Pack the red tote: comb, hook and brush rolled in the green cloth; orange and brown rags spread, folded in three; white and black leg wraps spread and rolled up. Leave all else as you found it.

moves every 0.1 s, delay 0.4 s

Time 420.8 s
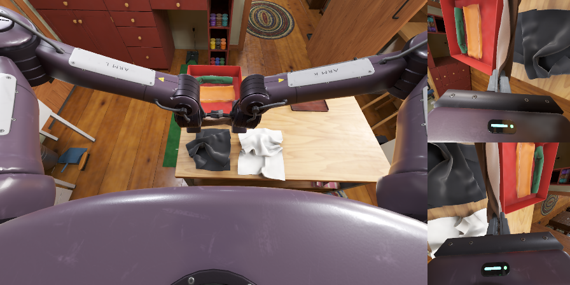C563 R521633348500582557500443582004e591543308 L481633349500582557500557418004e420538313 E500563

L500501501
hold
hold
hold
hold
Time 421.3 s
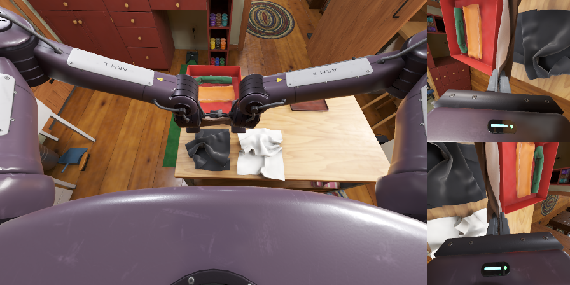C563 R520633348500582557500443582004e589543309 L481633349500582557500557418004e419538313 E500563

hold
R501499506501500500500 L501499505501500500500
R501496512502500500500 L500496511502500500500
R500493518503500500500 L500493518503500500500
R500492523504500500500 L500491523504500500500
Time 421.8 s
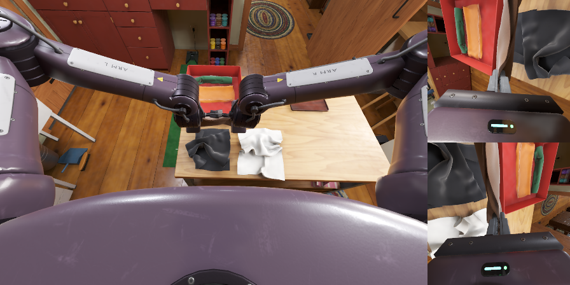C563 R520633348500582557500443582004e589543309 L481633349500582557500557418004e419538313 E500563

R500491528505500501500 L500490529505500500500
R500491532506500501500 L499490533506500500500
R500491534506500500500e488495505 L500491534506500500500e493494496
R500492535506500500500e487494505 L500492534506500500500e495494497
R500493535506500500500 L500493534506500500500
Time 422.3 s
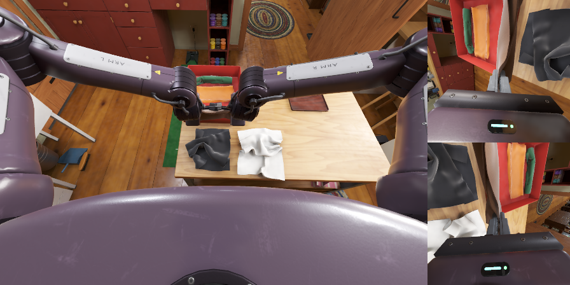C563 R520628358500578562500438578004e589542309 L480628359500579562500562421004e418537312 E500563

R500495534506500500500 L500494534506501500500
R500496534506500500500 L500496535506501500500
R500497535506500501500 L500496535506500500500e501500501
R501497535506500501500 L500497535506500500500
R502497534506500500500e484499506 L501497535506500500500
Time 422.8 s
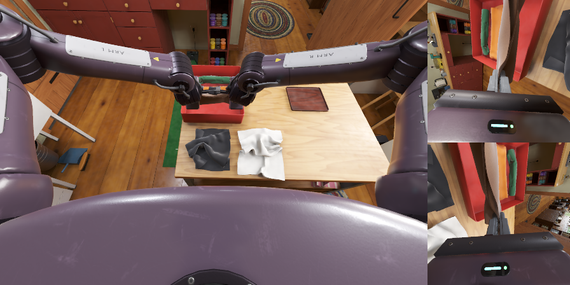C563 R519624377501571570500430571004e586540310 L479624377500571570500570429004e418536312 E500563

R501498534506500500500 L501498535506500500500
R501498535506500500500 L500498535506500500500
R501499535506500500500 L500499535506500500500
R501500534506500500500 L501500534506500501500e508504502
R502501531505500501500 L502500531505501501500
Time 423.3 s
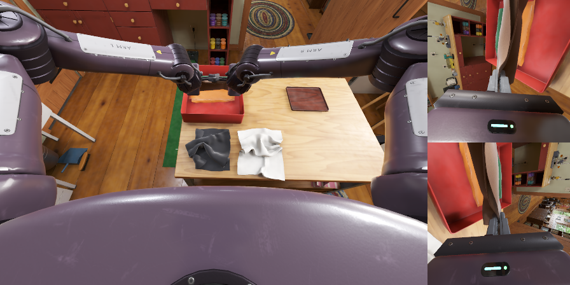C563 R519621396501563578500422563004e581541312 L479621396500563578500578437004e423538314 E500563

R502501526504500501500 L501500526504500500500
R501501519503500500500 L501501520504500500500e497511500
R501501514503500500500 L501501514503500500500e494511500
R501501508 L500501508
L501501503
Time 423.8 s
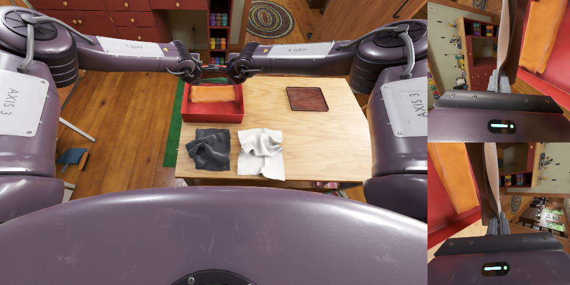C563 R519620413501555583500417555004e574545314 L479620413500555583500583445004e429542315 E500563

hold
hold
hold
hold
L502502502
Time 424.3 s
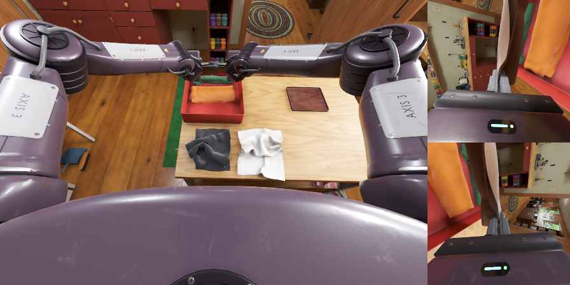C563 R519620416501553585500415553004e573546314 L479620416500553585500585447004e429545316 E500563

R502502501
hold
R502502501
hold
hold
hold
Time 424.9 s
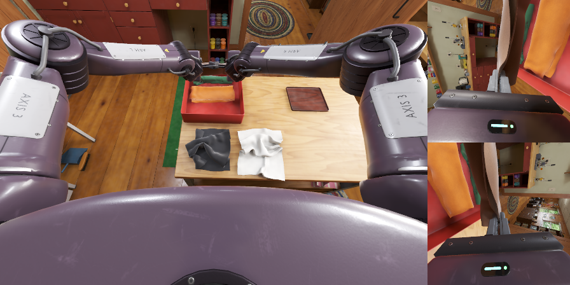C563 R519620416501553585500415553004e573546314 L480620416500553585500585447004e430545316 E500563

R501504501 L501504502
R501510501e493506501 L501509502e494506499
R501517501e493513501 L501517501e494513499
R501523501e495520501 L501523501e494519499
R501526502e495522501 L501525502e495521499
R502521502e495518501 L501520502e494518499
R502519501e496518501 L501520501e494517499
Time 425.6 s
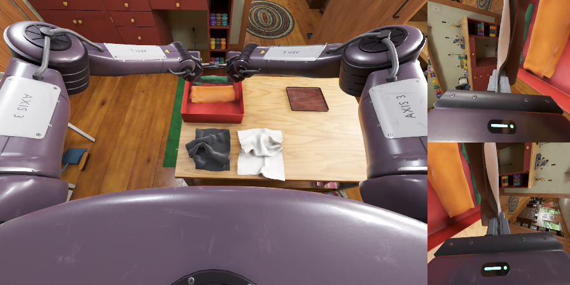C563 R519621416501553585500415553004e572546315 L479621417500553585500585447004e430545316 E500563

R501520500e496519501 L501520501e495517498
R501523500e495521501 L501522501e494519499
R501521501e496520501 L501521502e494519499
R501518501e496517501 L501519502e494517498
R502519501e496518501 L501520501e494517499
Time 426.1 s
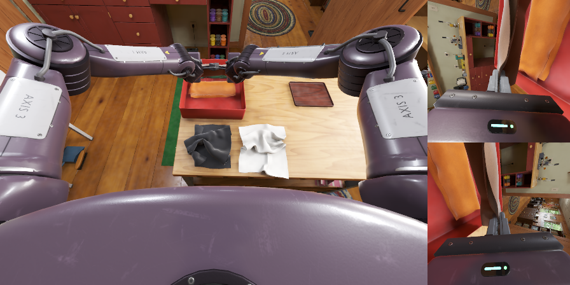C563 R519622416501553585500415553004e572548315 L479622416500553585500585447004e430547316 E500563

R501520501e496519501 L501520500e494517499
R501518501e495517501 L501517501e494515499
R501513501e497514501 L501513502e494513498
hold
hold
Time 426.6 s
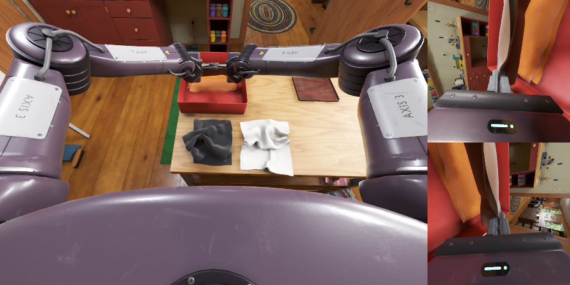C563 R519622416501553585500415553004e572548315 L479622416500553585500585447004e430547316 E500563

hold
hold
hold
R501503504 L501503504
R501504508501500500500 L501503507501500500500
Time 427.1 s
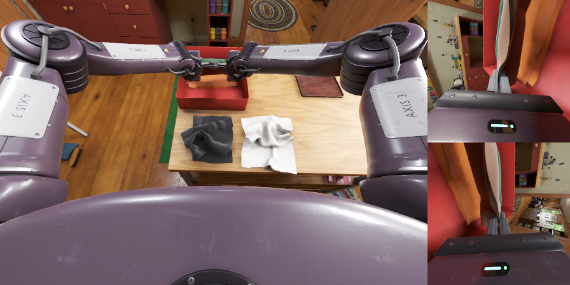C563 R519620416501553585500415553004e572546314 L479620417500553585500585447004e429545316 E500563

R501504511502500500500 L501503511502500500500
R501504513503500500500 L501504514503500500500
R501504515503500500500 L501504515503500500500
R502504515503500500500 L501504515503500501500
R501504514502500500500 L501503515503500501500
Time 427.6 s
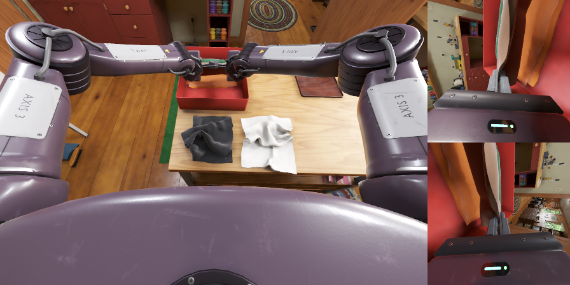C563 R519621418501552585500415552004e570547315 L479621418501552585500585448004e431547316 E500563

R501504514502500500500 L501504515503500500500
R501504515503500500500 L501503515503500500500
R501504515503500500500 L501504515
R501504515503500501500 L501504515502500500500
R502504514503500501500 L502504515503500500500e504513499
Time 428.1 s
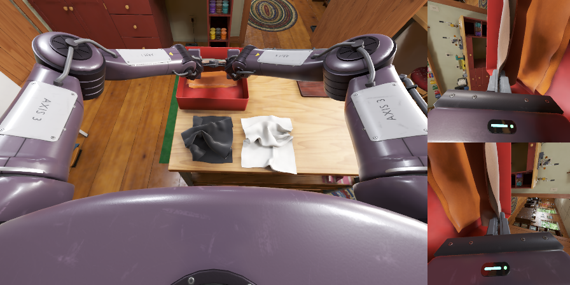C563 R519622426501548588500412548004e565552316 L480622426500548588500588452004e436551317 E500563

R501503514503500500500 L501504515503500500500e505514499
R501504514 L501503514503500500500e506512499
R501503511502500500500 L500502512503500500500
R502503507502500500500 L502503508
R502502504 L501502505
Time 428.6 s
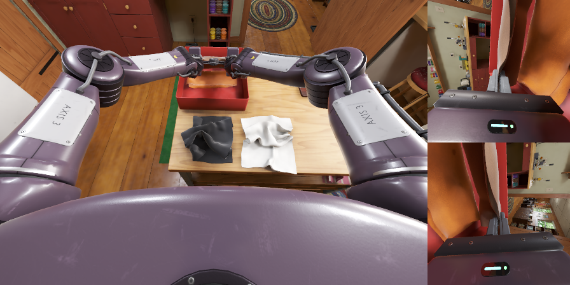C563 R519623434501543590500410543004e558558316 L480623434500544590500590456004e442558316 E500563

hold
hold
L501503501
R501507498498500500500 L501507498498500501500
R501512495495500500500 L501512495495500501500
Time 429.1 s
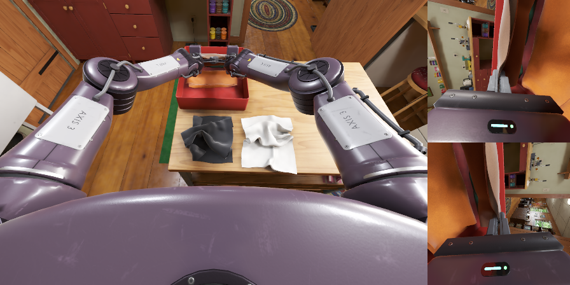C563 R519624438501541591500409541004e554561315 L480623438501541591500591459004e446561316 E500563

R501514493494500500500 L501513494494500500500
R502514493494500500500 L501514494494500500500
R501514493493500500500 L501514494494500500500
R501513493493500500500 L501514494493500500500
R501512492493500500500 L501513493493500500500
